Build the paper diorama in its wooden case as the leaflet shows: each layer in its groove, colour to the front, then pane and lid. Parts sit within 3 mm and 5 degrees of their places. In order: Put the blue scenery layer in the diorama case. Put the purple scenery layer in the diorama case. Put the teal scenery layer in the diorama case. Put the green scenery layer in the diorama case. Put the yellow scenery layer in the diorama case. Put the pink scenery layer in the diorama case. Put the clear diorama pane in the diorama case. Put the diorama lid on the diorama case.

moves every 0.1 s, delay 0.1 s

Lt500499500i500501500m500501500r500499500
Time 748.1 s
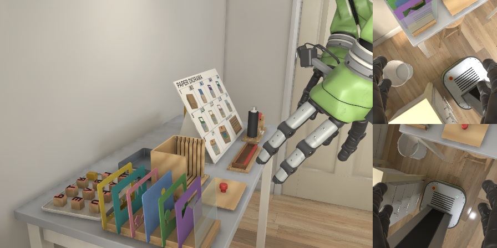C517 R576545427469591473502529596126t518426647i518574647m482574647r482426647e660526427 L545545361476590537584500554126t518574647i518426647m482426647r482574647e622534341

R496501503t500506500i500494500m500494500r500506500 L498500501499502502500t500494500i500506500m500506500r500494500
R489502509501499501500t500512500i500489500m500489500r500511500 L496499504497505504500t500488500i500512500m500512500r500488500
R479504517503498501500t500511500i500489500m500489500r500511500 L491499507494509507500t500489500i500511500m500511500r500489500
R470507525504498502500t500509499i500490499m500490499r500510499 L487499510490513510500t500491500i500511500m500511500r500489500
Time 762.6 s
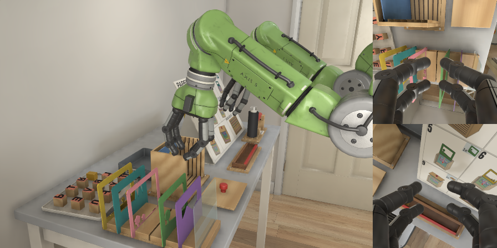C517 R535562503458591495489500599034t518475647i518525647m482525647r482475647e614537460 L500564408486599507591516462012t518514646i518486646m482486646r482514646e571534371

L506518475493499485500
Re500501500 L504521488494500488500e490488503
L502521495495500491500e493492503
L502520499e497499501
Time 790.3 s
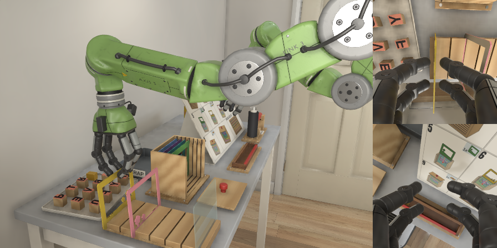C517 R535562503458591495489500599034t518475647i518525647m482525647r482475647e614539461 L461578416507600497592492461012t519514647i518486647m482486646r482514646e528519388

Lt500497500i500503500m500502501r500498501
Lt500494500i500505500m500504501r500496501
Li500505500m500504500r500495500
Lt500494500i500505500m500506500r500494500
L501498499t500495500i500505500m500506500r500494500
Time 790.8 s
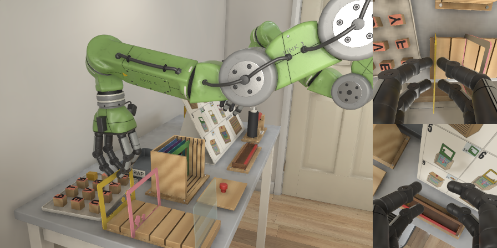C517 R535562503458591495489500599034t518475647i518525647m482525647r482475647e614539461 L461578416507600497592492461002t519508647i518490647m482489647r482510647e528519388

L500490499t500499500i500505500m500505500r500494500
L501481500t500492496i500511495m500510495r500490495
L506473499502500504500t500479487i500529481m500528482r500472481
L514469498503500508500t500467477i500542465m500542466r500458465
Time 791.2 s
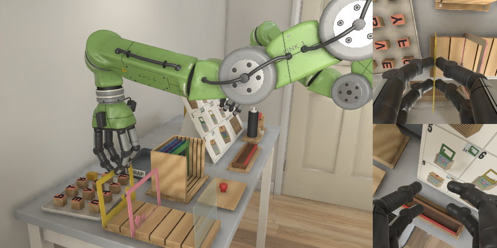C517 R535562503458591495489500599034t518475647i518525647m482525647r482475647e614539461 L461573416506600498592493461000t519506647i518493647m482493647r482506647e530519388

L523464495505500512500t500465474i500545461m500544462r500456462
L530458494506500515500t500466475
L533456494507500516500t500467475m500543463
L533458496507500516500r500457463
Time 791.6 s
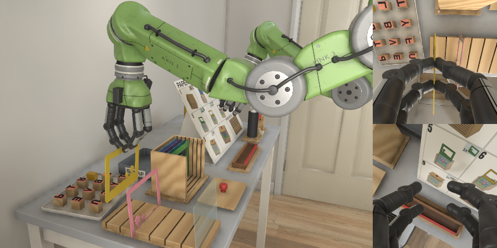C517 R535562503458591495489500599034t518475647i518525647m482525647r482475647e614539461 L470557415487599506591514462000t519505646i518494646m482494645r482505645e546525382

L534466504506500514500
L535476514505500512500e535507492
L535488528503500509500
L535497538502500505500
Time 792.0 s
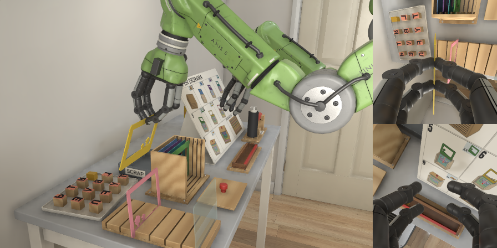C517 R535562503458591495489500599034t518475647i518525647m482525647r482475647e614538461 L484544418467593514586536464000t519504646i518494646m482494645r482505645e561529378

L529499541500500497500
L522498541499501489500
Re500501500 L516496542498501484500e479472527
L513496542497501482500
